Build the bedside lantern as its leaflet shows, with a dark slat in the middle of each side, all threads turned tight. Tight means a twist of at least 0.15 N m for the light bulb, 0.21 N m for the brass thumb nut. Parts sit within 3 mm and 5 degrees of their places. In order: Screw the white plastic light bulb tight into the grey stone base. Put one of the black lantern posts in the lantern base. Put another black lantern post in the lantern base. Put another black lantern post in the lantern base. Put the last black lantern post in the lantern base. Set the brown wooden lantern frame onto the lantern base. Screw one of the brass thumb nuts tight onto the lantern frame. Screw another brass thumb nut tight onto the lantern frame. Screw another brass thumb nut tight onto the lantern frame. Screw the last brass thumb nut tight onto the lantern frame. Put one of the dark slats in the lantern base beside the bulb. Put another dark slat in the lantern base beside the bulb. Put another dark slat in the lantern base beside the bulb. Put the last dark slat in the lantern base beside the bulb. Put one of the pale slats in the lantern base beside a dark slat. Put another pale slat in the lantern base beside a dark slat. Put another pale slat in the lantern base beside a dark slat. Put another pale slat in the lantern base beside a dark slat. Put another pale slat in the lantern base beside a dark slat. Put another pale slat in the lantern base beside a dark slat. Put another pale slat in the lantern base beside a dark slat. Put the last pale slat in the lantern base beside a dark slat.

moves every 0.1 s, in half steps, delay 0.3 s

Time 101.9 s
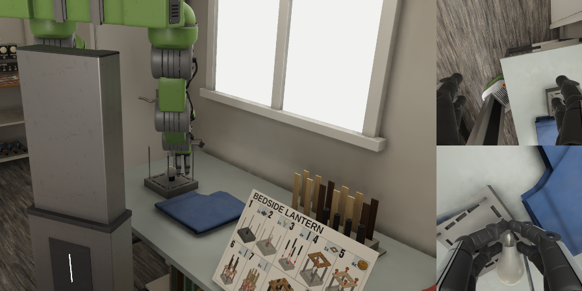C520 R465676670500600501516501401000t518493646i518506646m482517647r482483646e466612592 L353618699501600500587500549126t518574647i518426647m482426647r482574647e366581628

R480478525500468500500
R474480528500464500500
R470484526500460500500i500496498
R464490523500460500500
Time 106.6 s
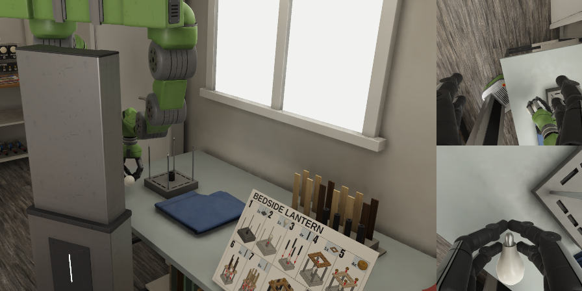C520 R411685669500600500600500502000t518492646i518505646m482517647r482483646e444605601 L353618699501600500587500549126t518574647i518426647m482426647r482574647e366581628

R502528499
R502516496
R502508496
R503506497
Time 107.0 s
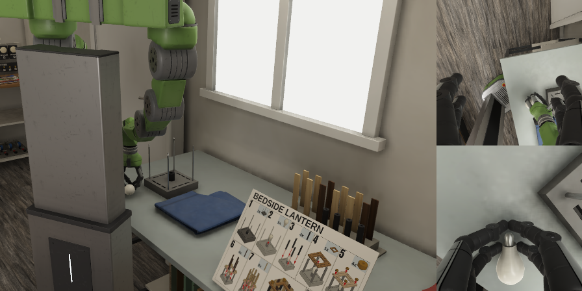C520 R411695670500600500600500502000t518492646i518505646m482517647r482483646e443604604 L353618699501600500587500549126t518574647i518426647m482426647r482574647e366581628

R502504499
R500504497
R500502497
hold
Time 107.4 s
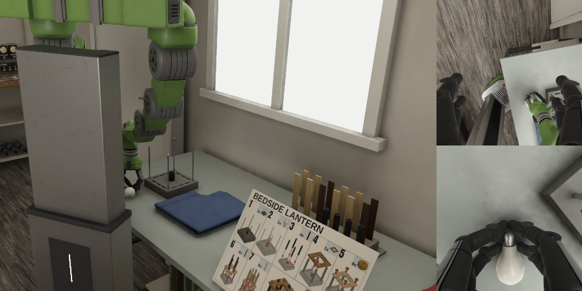C520 R411698670500600500600500502000t518492646i518505646m482517647r482483646e442604605 L353618699501600500587500549126t518574647i518426647m482426647r482574647e366581628

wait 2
Rt500499500i500500499m500497499r500503499
Rt500491501i500510501m500502500r500498500
Rt500483501i500519501m500506500r500494500
Rt500484500i500519501m500507500r500493500
Rm500506500r500494500
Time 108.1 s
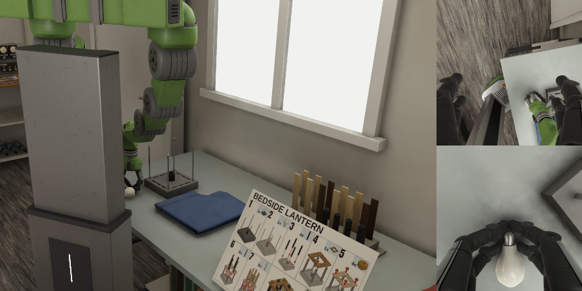C520 R411698670500600500600500502000t518492646i518506646m482517647r482483646e442604606 L353618699501600500587500549126t518574647i518426647m482426647r482574647e366581628

hold
Ri500502500r500499500
hold
R502492496t500501500i500499500
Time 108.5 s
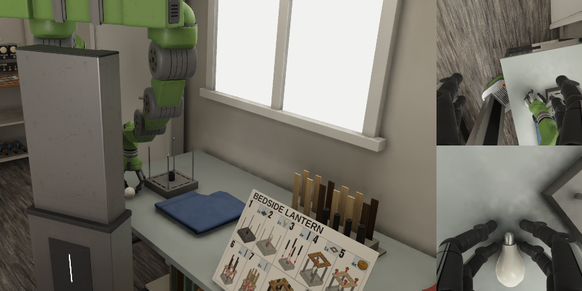C520 R411698670500600500600500502033t518475647i518524647m482524647r482476647e442604606 L353618699501600500587500549126t518574647i518426647m482426647r482574647e366581628

R502484496t500499500i500501500m500501500r500498500
R502474499
R502464499m500501500
R500458497t500498500i500503500m500503500r500497500
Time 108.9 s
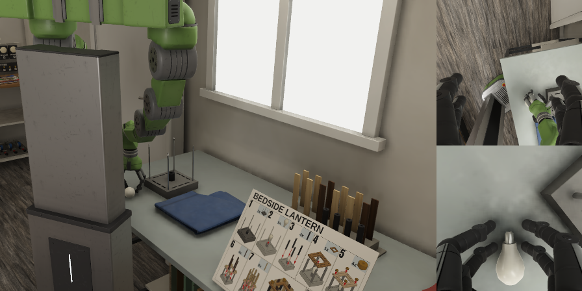C520 R411697670500600500600500502035t518474646i518525647m482525647r482475647e442604605 L353618699501600500587500549126t518574647i518426647m482426647r482574647e366581628

R502454496t500499500i500501500m500502500r500499500
R503456497t500497500i500504500m500504500r500497500
R503460497t500497500
R500474497
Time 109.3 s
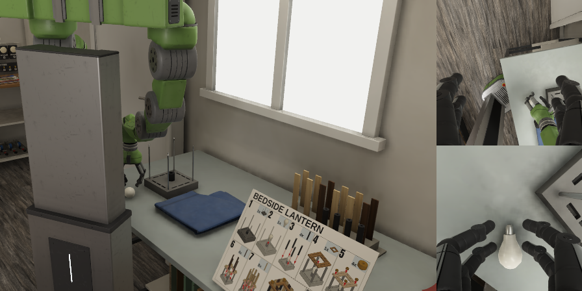C520 R411688670500600500600500502040t518472646i518528647m482528647r482472647e444605602 L353618699501600500587500549126t518574647i518426647m482426647r482574647e366581628

Ri500501500
hold
hold
R501498489508500501500i500501500m500501500r500499500
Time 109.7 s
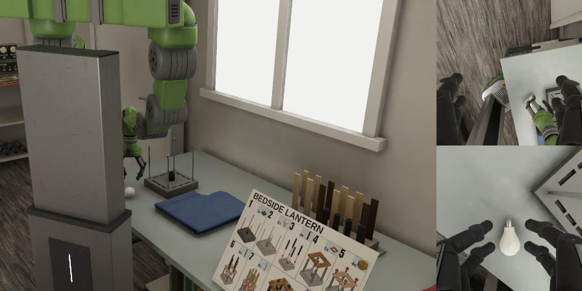C520 R411683669500600500600500502045t518470646i518530647m482530647r482470647e445605601 L353618699501600500587500549126t518574647i518426647m482426647r482574647e366581628

R502498480518500500500t500498500i500502500m500502500r500498500
R502500469528500499500
R502498462535500501500t500497500i500502500m500503500r500497500
R502500459538500502500i500502500
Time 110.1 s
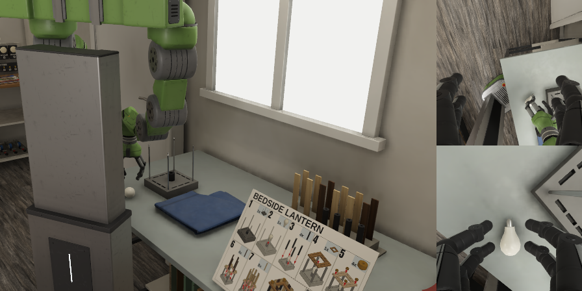C520 R411683669500600504600500502046t518469646i518531647m482531647r482470647e445606599 L353618700501600499587500549126t518574647i518426647m482426647r482574647e366581628

R503500461538500502500t500498500i500503500m500503500r500497500
R502502462538498502500
R501502465538498502500t500498500i500502500m500502500r500498500
R501506467538500502500r500498500
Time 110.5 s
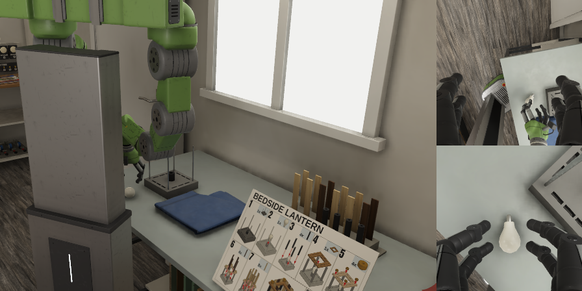C520 R412682661499594533600500502051t518466646i518533647m482534647r482467647e454617575 L353617699501600500587500549126t518574647i518426647m482426647r482574647e366581628

R501508470538500502500i500501500
R501512473540500500500
R502516477540500500500
R503520482538500502500
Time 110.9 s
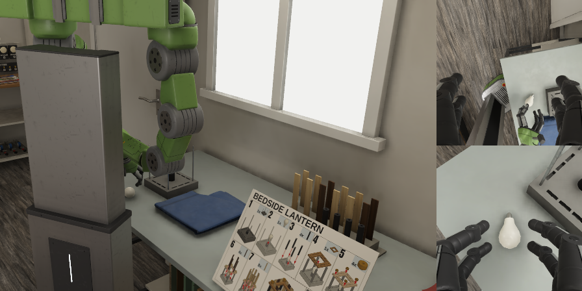C520 R412683655499583555600500502055t518465646i518535647m482535647r482465647e460621563 L353618699501600499587500549126t518574647i518426647m482426647r482574647e366581628

R503522485538500502500
R501522489538500502500
R501526492538500502500
R500528497537500503500
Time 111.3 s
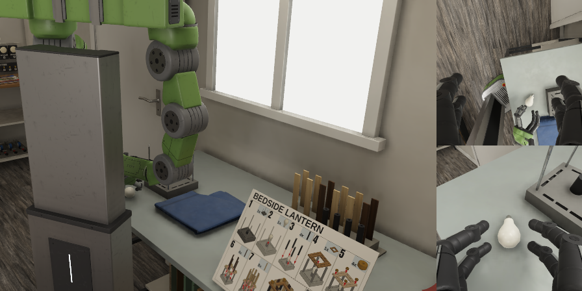C520 R412687652499561579600500502055t518464646i518535647m482535647r482464647e468624554 L353618699501600500587500549126t518574647i518426647m482426647r482574647e366581628

R501526502534500503500
R499522508527500501500
R499518514517498501500
R500512516508500501500
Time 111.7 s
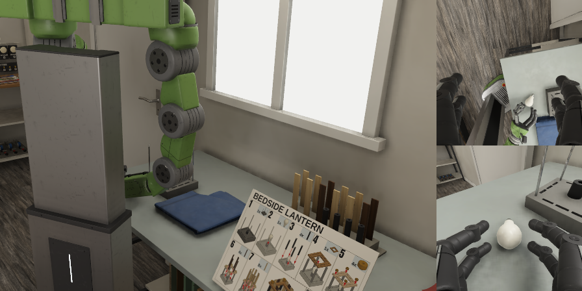C520 R412691652498541591600500502055t518464646i518535647m482535647r482464647e467626555 L353618699501600500587500549126t518574647i518426647m482426647r482574647e366581628

R502508514
hold
R501500502
R502498499
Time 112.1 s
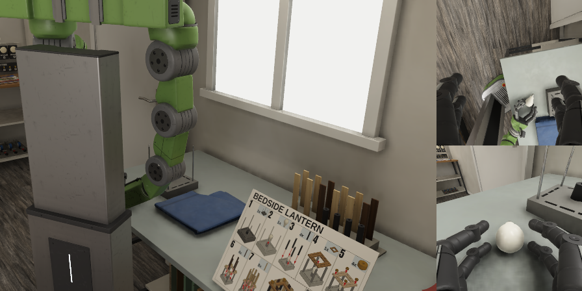C520 R411695655498531595600500502055t518464646i518535647m482535647r482464647e461626560 L353618699501600500587500549126t518574647i518426647m482426647r482574647e366581628

hold
Rt500502500i500497500m500497500r500503500
Rt500508500i500492500m500491500r500508500
Rt500512500i500488500m500488500r500512500
Rt500512500i500488500m500488500r500512500
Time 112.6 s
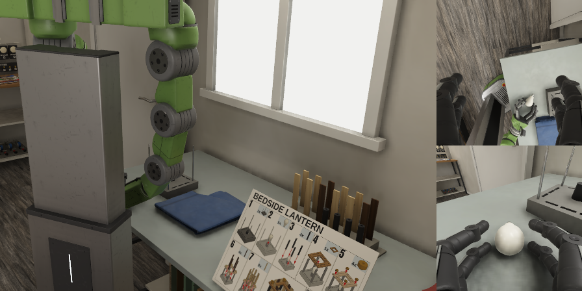C520 R412695656498531595600500502055t518465646i518535647m482535647r482465647e460626560 L353618699501600500587500549126t518574647i518426647m482426647r482574647e366581628

Rt500502500i500496499m500496499r500504499
Rt500504499i500492498m500490497r500509498
Rt500508497i500487495m500483494r500516495
Rt500512496i500483494m500480493r500520493
